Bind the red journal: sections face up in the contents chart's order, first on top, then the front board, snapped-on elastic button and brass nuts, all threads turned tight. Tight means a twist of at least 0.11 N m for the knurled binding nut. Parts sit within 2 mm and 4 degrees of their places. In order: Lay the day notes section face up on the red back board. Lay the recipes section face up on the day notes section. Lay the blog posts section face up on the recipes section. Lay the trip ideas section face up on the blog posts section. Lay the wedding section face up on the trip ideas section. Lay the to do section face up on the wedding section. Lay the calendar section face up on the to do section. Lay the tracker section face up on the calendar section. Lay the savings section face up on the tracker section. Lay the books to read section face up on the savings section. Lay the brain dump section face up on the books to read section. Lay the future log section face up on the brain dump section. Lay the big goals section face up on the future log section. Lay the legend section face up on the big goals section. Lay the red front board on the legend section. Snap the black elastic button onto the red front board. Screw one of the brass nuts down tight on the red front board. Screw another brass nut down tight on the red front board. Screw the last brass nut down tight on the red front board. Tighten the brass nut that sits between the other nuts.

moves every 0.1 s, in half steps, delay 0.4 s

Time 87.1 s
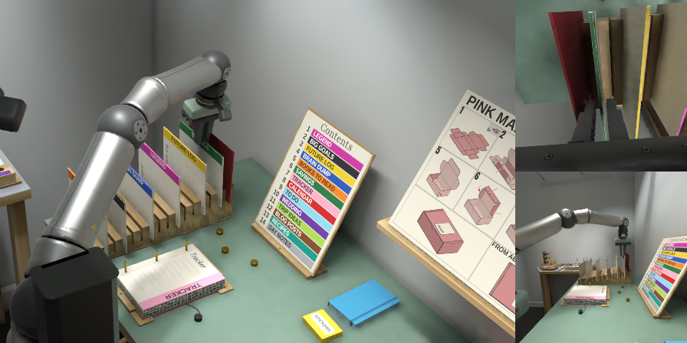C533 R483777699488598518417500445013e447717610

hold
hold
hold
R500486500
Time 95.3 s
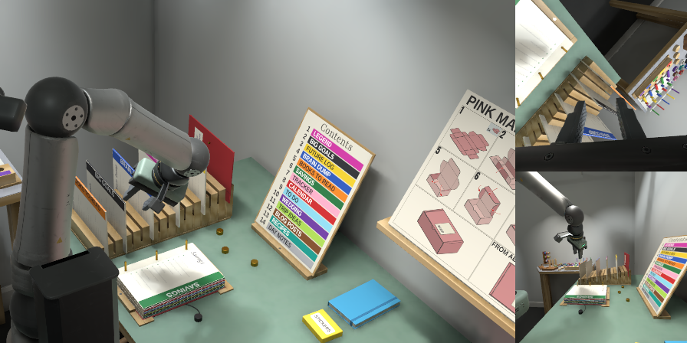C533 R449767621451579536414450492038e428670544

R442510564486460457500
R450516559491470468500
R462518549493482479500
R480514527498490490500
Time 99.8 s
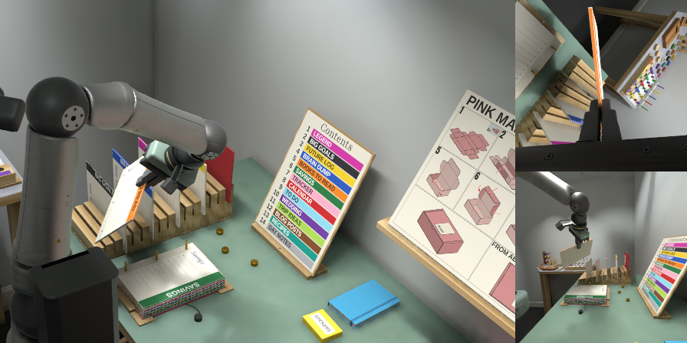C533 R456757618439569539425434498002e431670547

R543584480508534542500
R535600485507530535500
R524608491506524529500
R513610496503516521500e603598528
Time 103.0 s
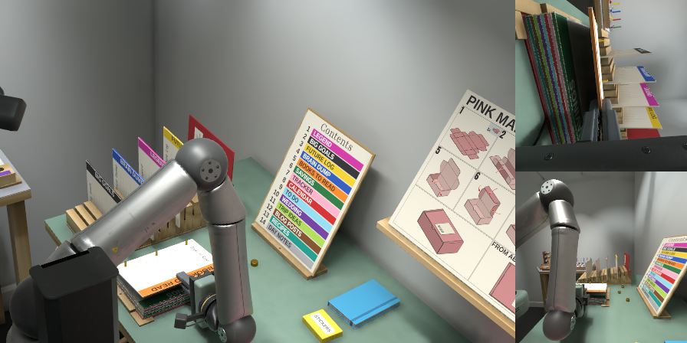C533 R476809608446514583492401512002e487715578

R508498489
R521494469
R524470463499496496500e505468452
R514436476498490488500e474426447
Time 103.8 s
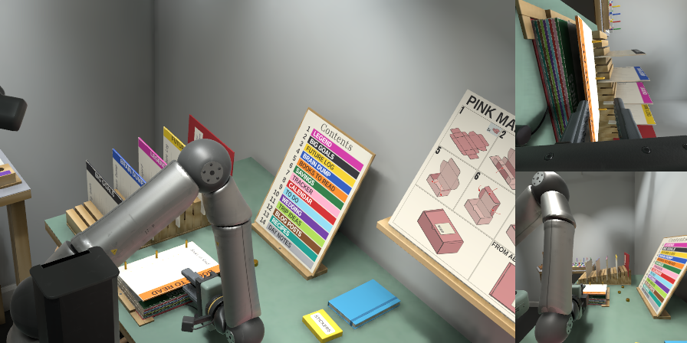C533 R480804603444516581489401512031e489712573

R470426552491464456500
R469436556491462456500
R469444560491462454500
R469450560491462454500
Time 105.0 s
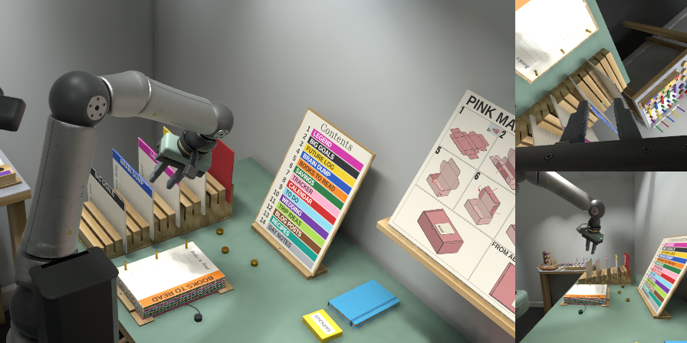C533 R463762635453586521412457482031e436674561

R464510577494470463500
R467516560496480475500
R480514537498490488500
R493508517
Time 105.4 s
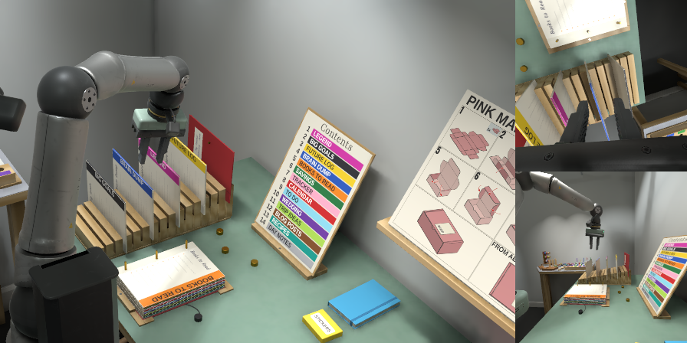C533 R454760654487599503412490453031e428678573

R500500502500500498500
R500498498
hold
R493506509500500500482
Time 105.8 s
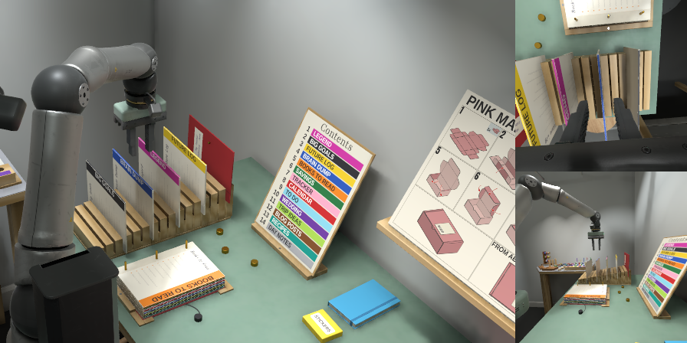C533 R449763664500600500416500445031e424681580

R482516528
R474540540
R474570540
R481580531
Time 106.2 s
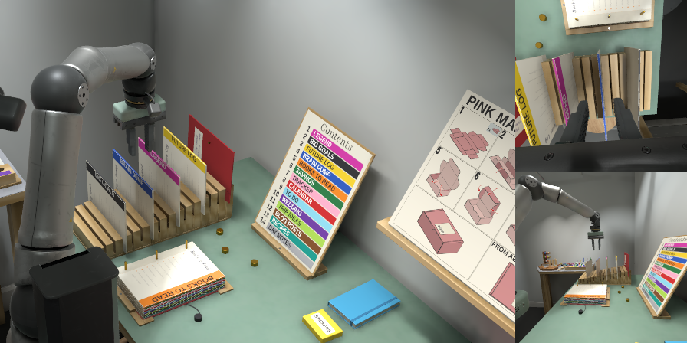C533 R449763664500600500416500445029e424682580

R490570515
R497556504
R500544500
R500530498
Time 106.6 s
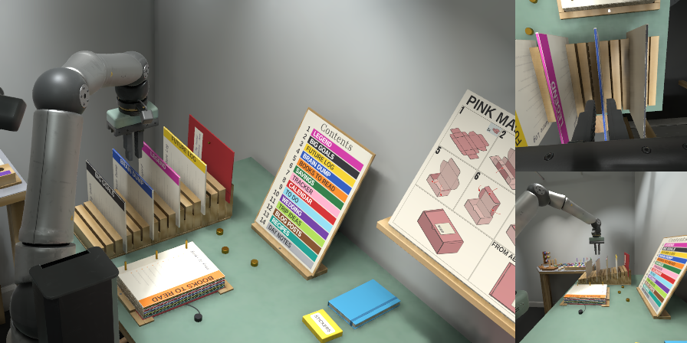C533 R444776672500600499416500445013e422688590

R500512498
hold
hold
R500500500500500500487
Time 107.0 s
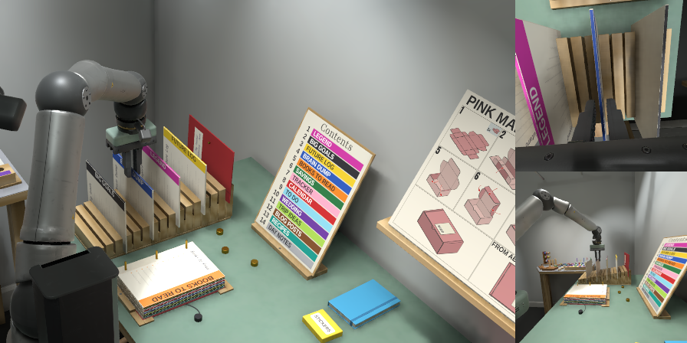C533 R443786673500600500416500445013e422691593

hold
hold
hold
R500484500
R502456498
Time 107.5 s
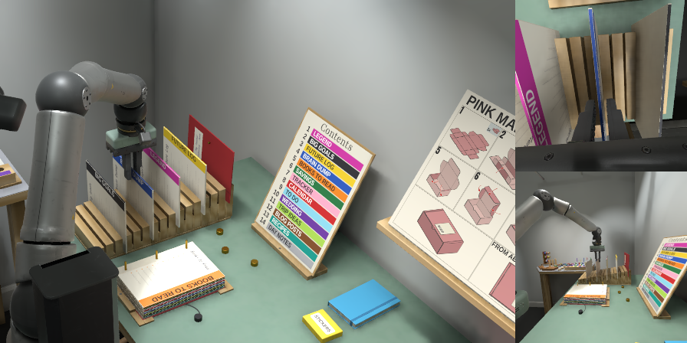C533 R443787673500600500416500445008e422691593

R505422493
R511394483
R519382471
R529384458
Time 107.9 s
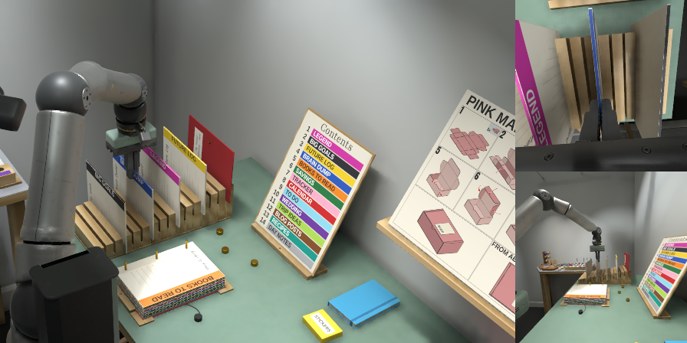C533 R443786673500600500416500445002e422691593

R537398443501502504500
R546414426501506508500
R547438416503516519500
R544468414505528533500
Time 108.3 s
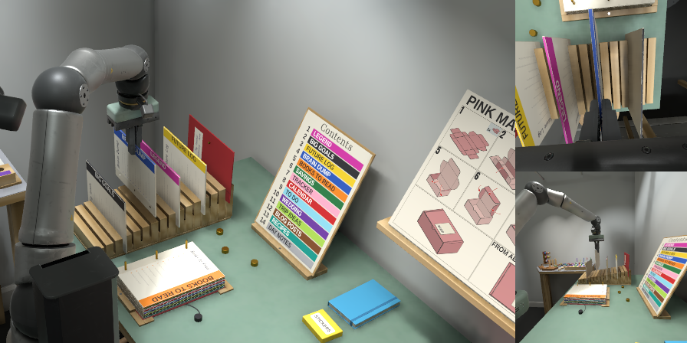C533 R446764669500600500416500445002e423684584

R537492417507536544500
R529508428509540548500
R524516437510540550500
R523522441510540550500
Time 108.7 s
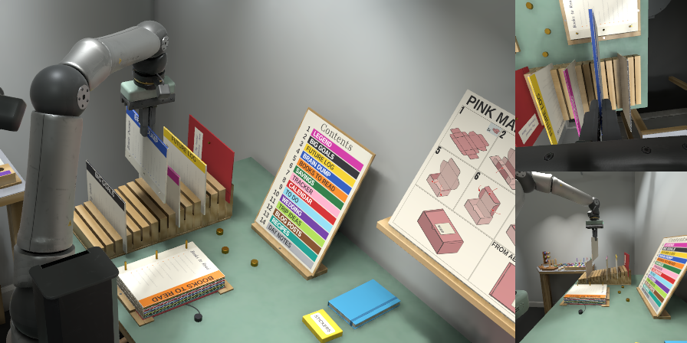C533 R455745654493600502413495450002e426676569

R523526445510542550500
R520532448509542550500
R522538449508542552500
R524544449510542552500
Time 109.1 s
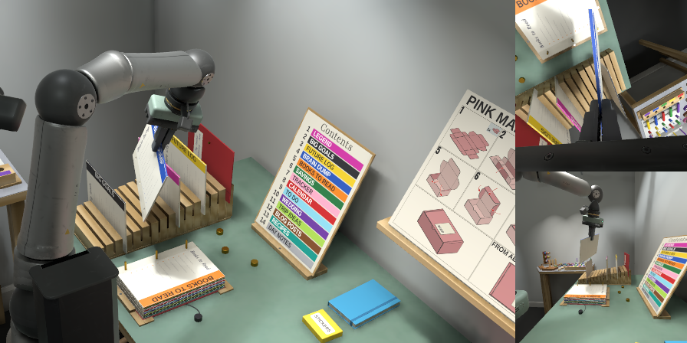C533 R462746637461590516410465475002e431672557

R524550451511540548500
R523558453509538548500
R525570457507538548500
R524582461507536546500
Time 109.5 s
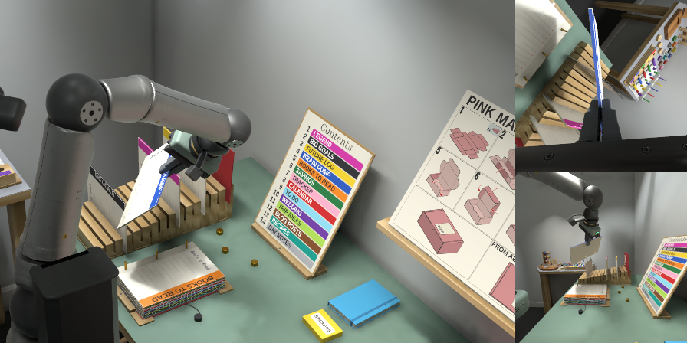C533 R467754623436564543429429501002e439673555

R521592467508532540500
R518606474507530533500
R513612484504524527500
R505610493503516519500
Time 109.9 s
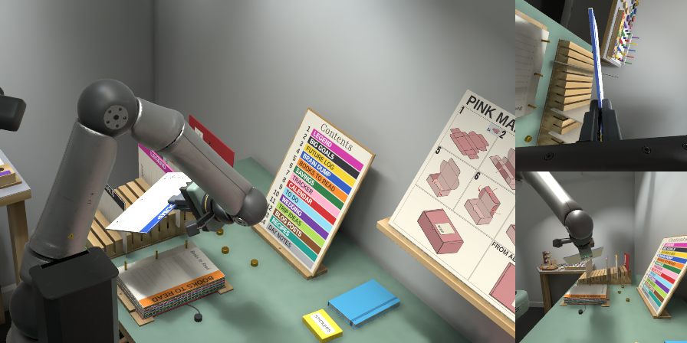C533 R472766614434539564458410511002e450678561

R500592498502508510500
R500564498501504506500e541562524
R500534498e518534517
R500512500
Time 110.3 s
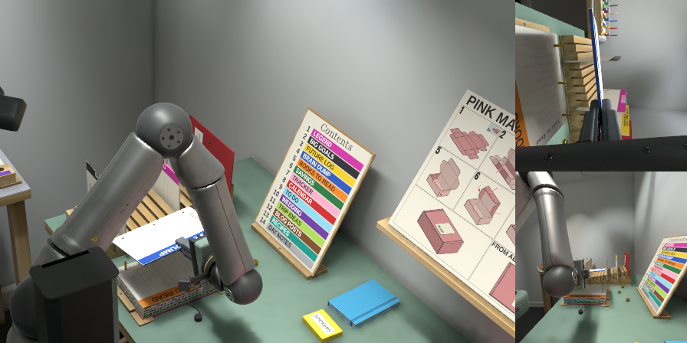C533 R476789609443518580486402512002e473696572

hold
hold
hold
hold
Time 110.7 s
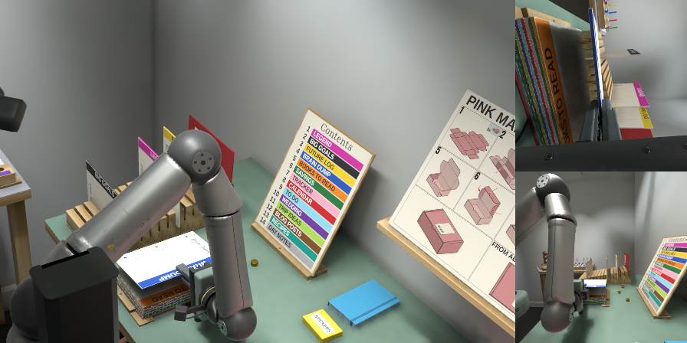C533 R476804608445514583493401512002e484710577

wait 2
R500502500
R500504502
R500506502
R500508500
R500510498
R500510500
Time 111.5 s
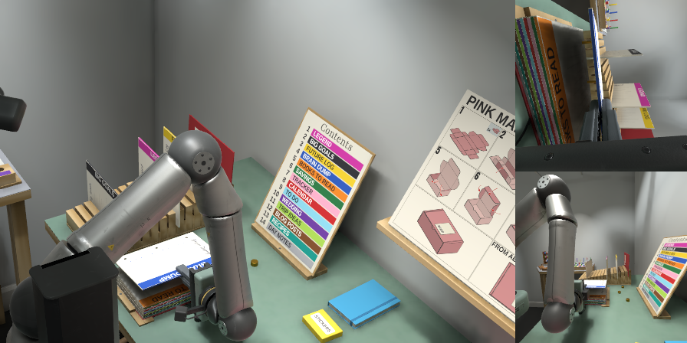C533 R476804608445514583492401512002e484711577

R500510500
R500510500
R500510500
R500510500
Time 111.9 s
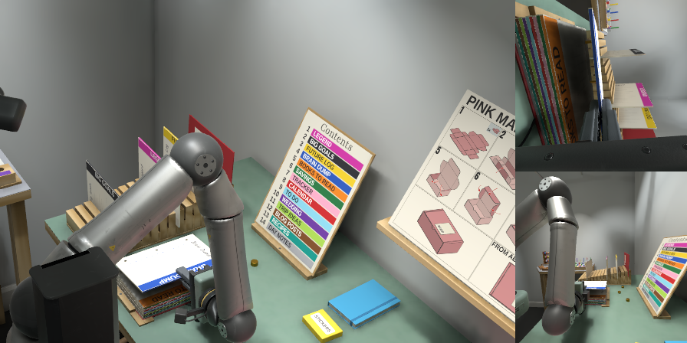C533 R476806608445514583492401512002e485712578

R500508500
hold
hold
hold
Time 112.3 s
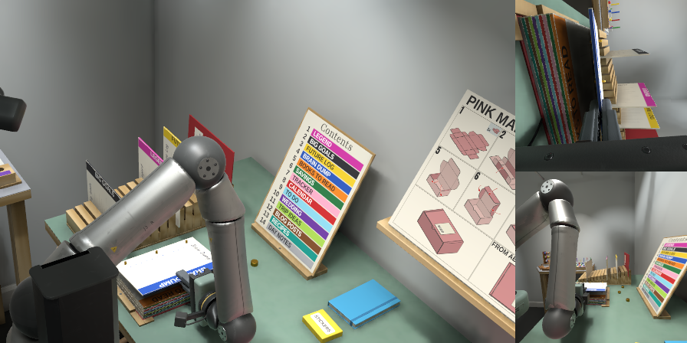C533 R476808608445514583492401512002e486714579

R500500500500500500522
hold
hold
hold
R508496489
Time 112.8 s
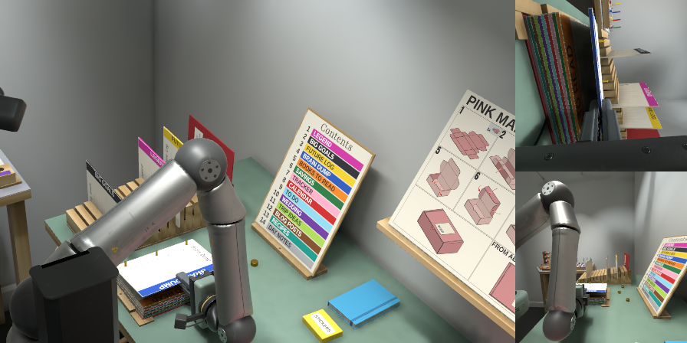C533 R476809608445514583492401512002e487715579

R521492469e518492464
R526468464499496494500e506464448
R519430479498488488500
R507408507495480477500
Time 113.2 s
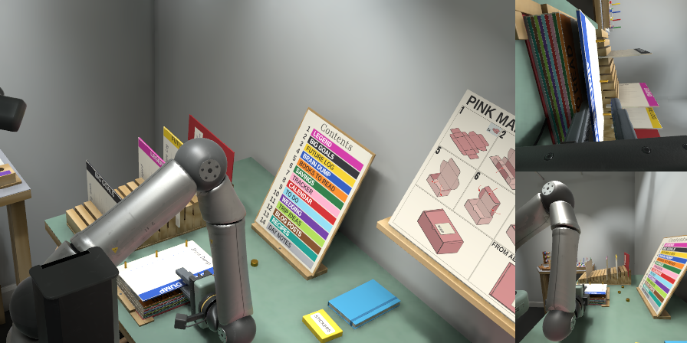C533 R476809608445514583492401512024e487715578

R500402536493474469500
R499406557494468463500
R500416565492466460500
R501424571492466458500
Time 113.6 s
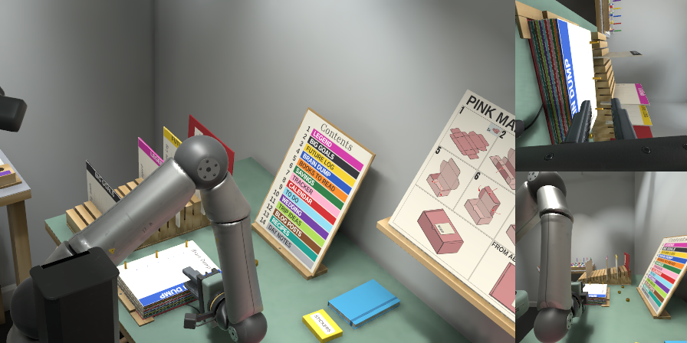C533 R481801602443517580487402512024e485707571

R500430577493464456500
R502438579491462456500
R502444581491462454500
R503450583493462454500
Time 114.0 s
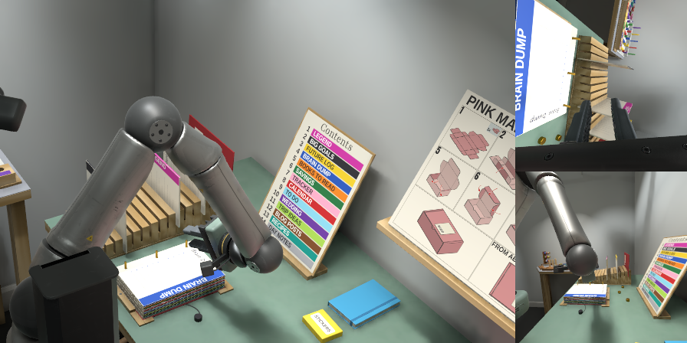C533 R481781613434539564458410511024e464687568

R503458585493462454500
R504466590491462452500
R504470592491462452500
R504476594491462452500
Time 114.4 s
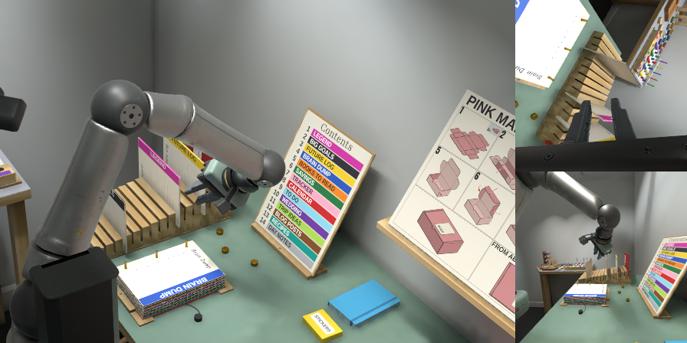C533 R481765633438569538425434498024e449682571

R502480595491462452500
R497488599491462454500
R494496602491462454500
R488506593494468463500
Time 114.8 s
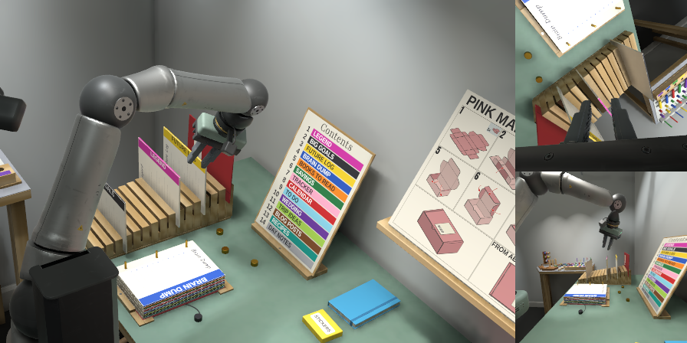C533 R483758650456588519411460479024e445685579

R481512572496478475500
R487512545498488486500
R493508519
hold
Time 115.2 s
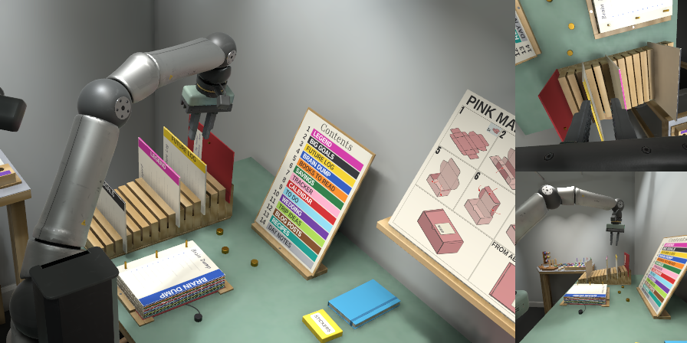C533 R482755672487599503412490454024e441696595

hold
hold
R489510519500500500489
R476526537
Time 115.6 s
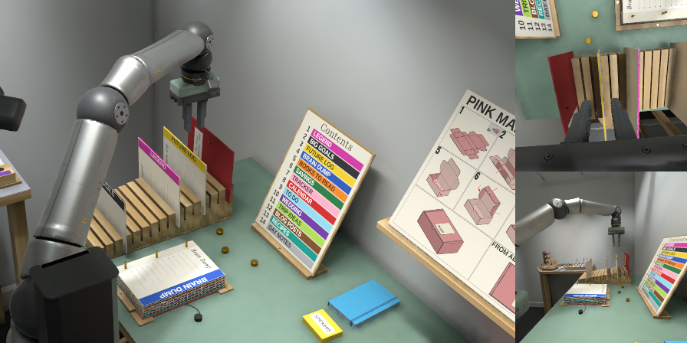C533 R479757683500600500417500445024e438704603

R471556544
R476576537
R486576522
R495564509
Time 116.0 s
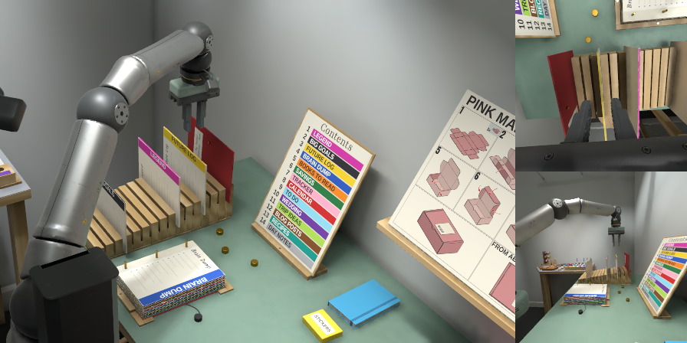C533 R478758685500600500417500445024e439705604

R500548502
R500538500
R500522498
hold
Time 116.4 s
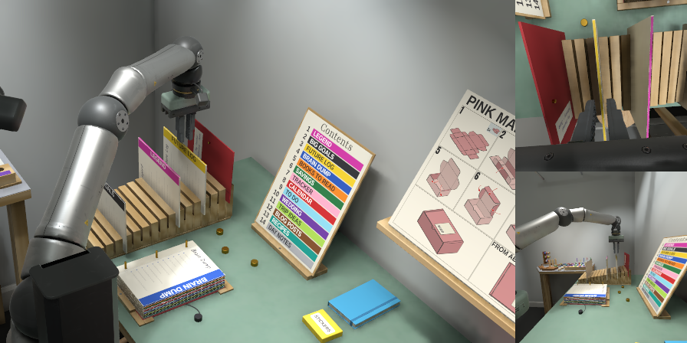C533 R473772693500600499417499445013e437713610

R500500500
hold
R500500500500500500487
hold
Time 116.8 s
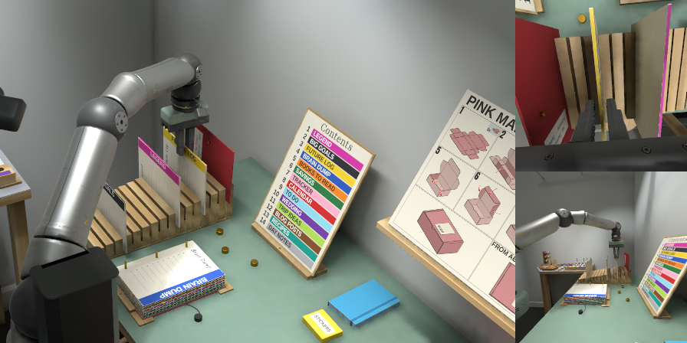C533 R473781693500600500417500445013e437714611

hold
hold
R500494500
R500468498
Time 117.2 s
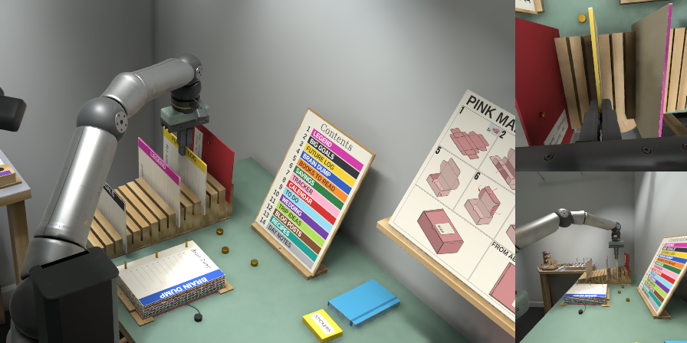C533 R473781693500600500417500445002e437713611

R503436494
R510402487
R516382476
R524380461
R533386446500502500500e511462467
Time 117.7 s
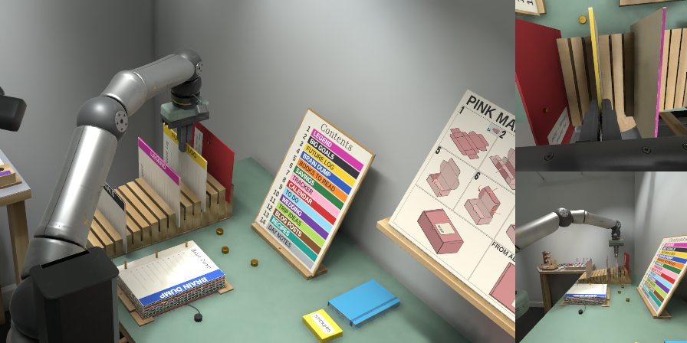C533 R474774692500600500417500445002e437712609

R540406425501506506500e507446453
R539428407503512517500
R526458397506524529500
R508486396506534539500
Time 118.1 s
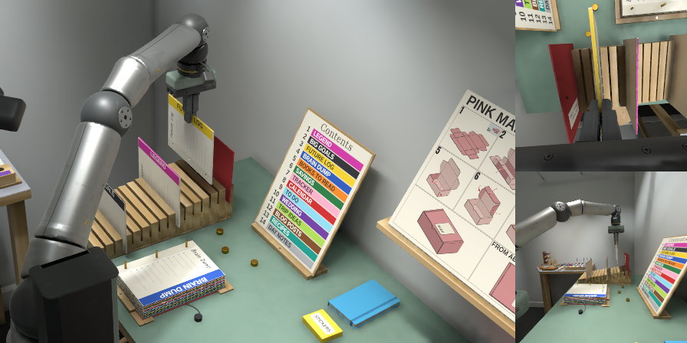C533 R478751686500600500417500445002e440707605

R495506402507538548500
R490516409510540550500
R485522417510542550500
R482526420509542550500
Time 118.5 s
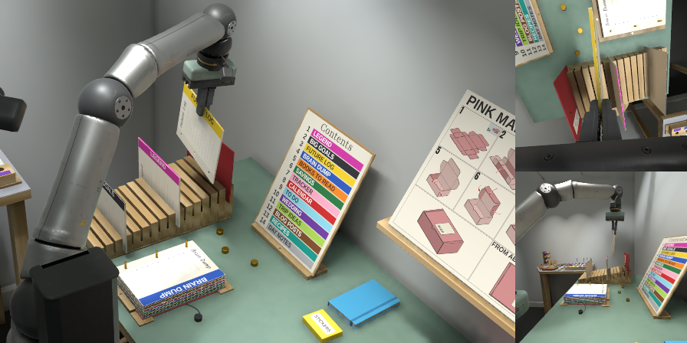C533 R484738665484599505411487457002e442693591

R486536423508542552500
R487542425508542552500
R487548425509540550500
R489556429509538548500
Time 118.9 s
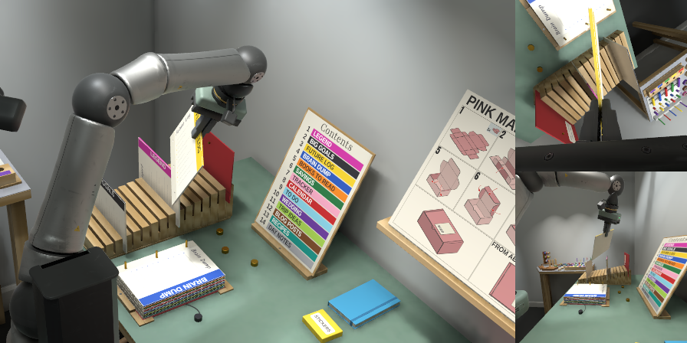C533 R481742645452585523412455483002e443681573

R492564432509538546500
R494574436509538546500
R493584440507536544500
R496594447508532542500
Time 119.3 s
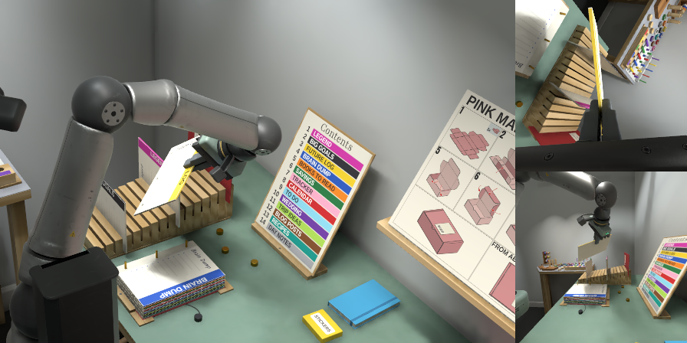C533 R478753626434556550438422505002e446677561

R497606457507528535500
R499614469506524529500
R499616482505518523500
R500610490502514516500
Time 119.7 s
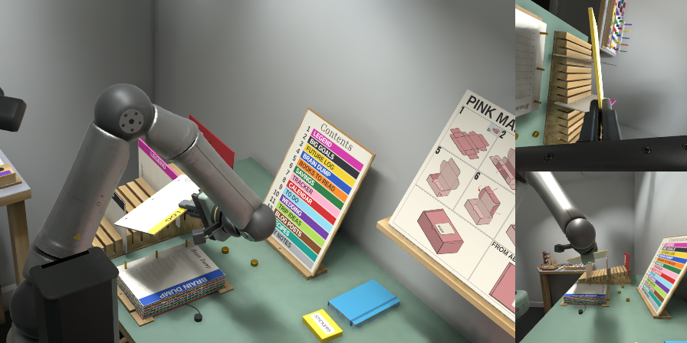C533 R477769615436532570466407512002e454680562

R499582496500508510500e556578533
R498550498
R498524500
hold
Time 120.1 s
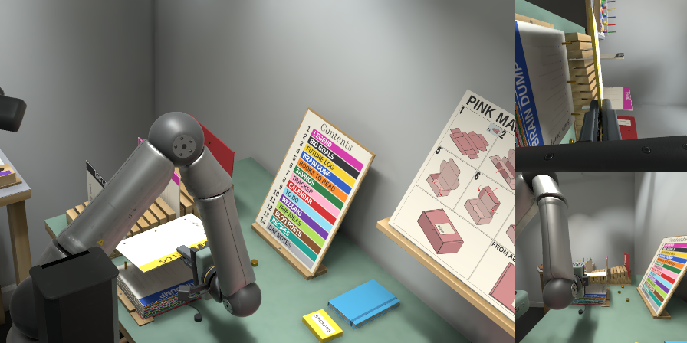C533 R477794609444516581489401512002e476698572

hold
hold
hold
hold
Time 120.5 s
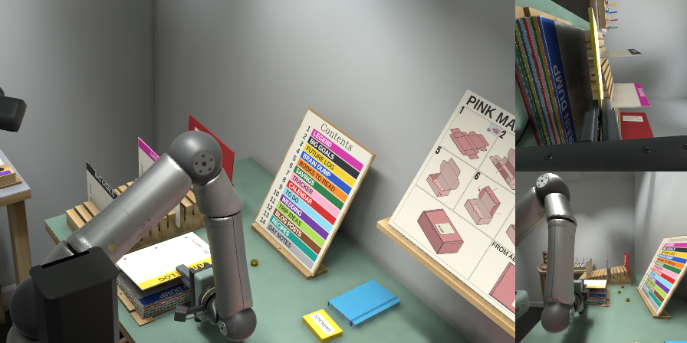C533 R476804608446514583492401512002e484710577

hold
R500502500
R502504502
R502508502
R500510500
R500510500
R500510500
R500510500
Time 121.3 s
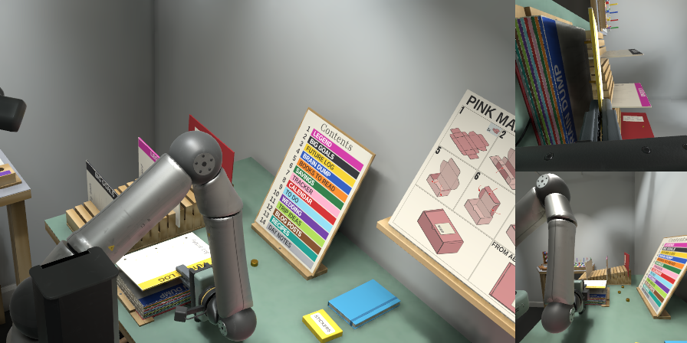C533 R476804608445514583492401512002e485710577

R500510500
R500510500
R500510500
R500508500
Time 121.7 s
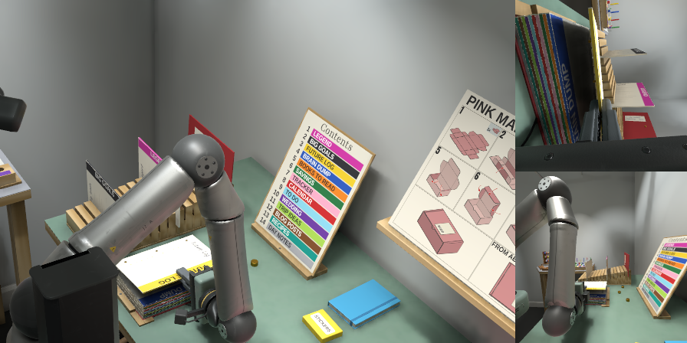C533 R476807608446514583492401512002e486713577

hold
hold
hold
R500500500500500500515
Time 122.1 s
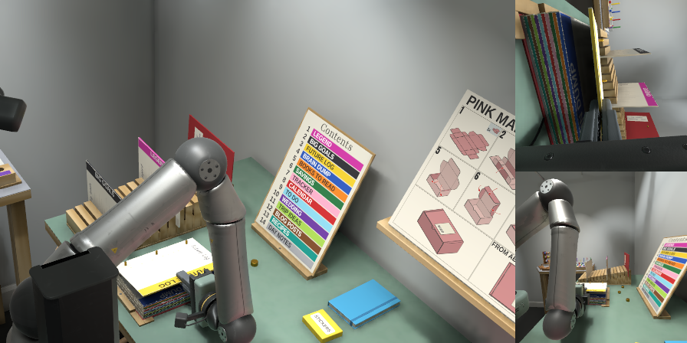C533 R476809608445514583492401512002e487715578

hold
hold
hold
R508496489
R521492469
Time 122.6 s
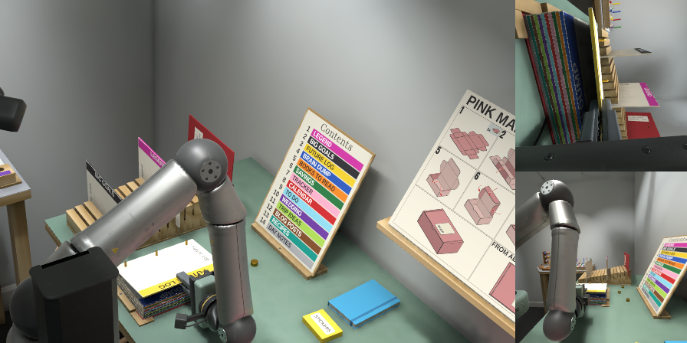C533 R476809608446514583492401512007e487715578

R522470463501496496500e507468453
R512438474498490490500e476428448
R495414493495482479500
R475406516495474469500
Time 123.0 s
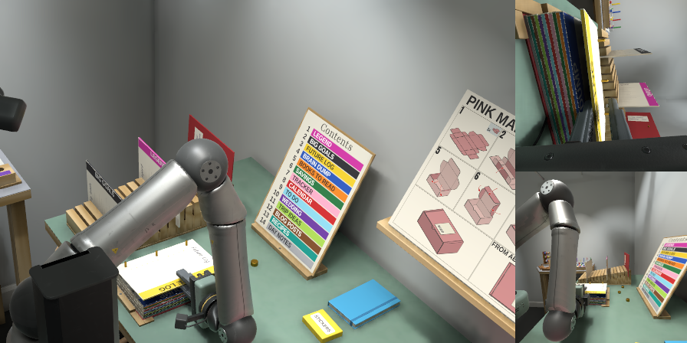C533 R477809608445514583492401512017e488715577

R461410530494468463500
R456420538492464458500
R453430543491464456500
R453438545491464454500
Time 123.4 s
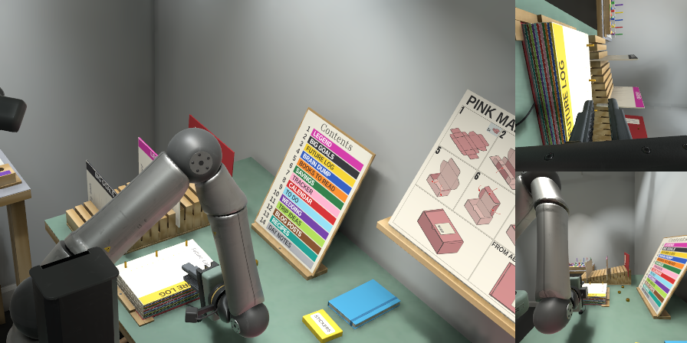C533 R480797602441521578483402513017e481701569

R450446547491462454500
R452454549491460454500
R452462549491460454500
R452468551491460452500
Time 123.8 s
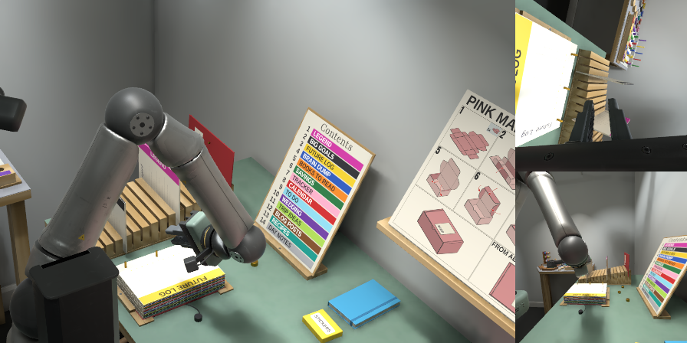C533 R470779610433545559450414510017e455681563

R451474555491460452500
R451480555491462452500
R452486559491462452500
R452490561489460452500
